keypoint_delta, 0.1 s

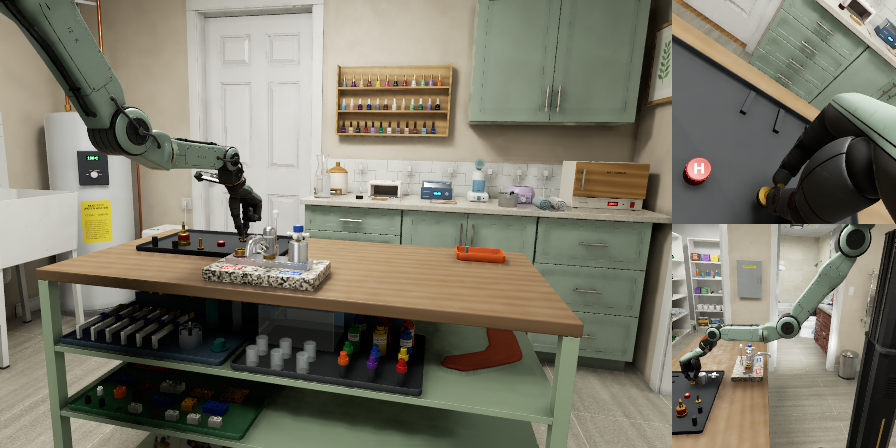R -291 260 1361, 0 100 1, 35 0 94, 0, tips 20 46 148, 22 69 150, 8 52 83, -13 48 74. Base. Camera 1143, 0 17 99, 100 -2 0

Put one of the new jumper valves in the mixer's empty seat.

R500500500500499500500499500t501509498i501492497m500500496r500501497 B500500500
